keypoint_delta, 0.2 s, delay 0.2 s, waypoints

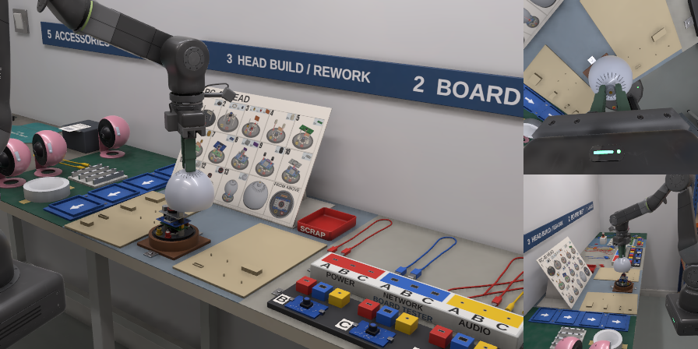R -147 404 1234, 0 100 -1, 34 -1 -94, 17. Base. Camera 596, 0 33 95, 100 -1 0

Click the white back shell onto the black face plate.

R463514514500500496496500504 B500500500
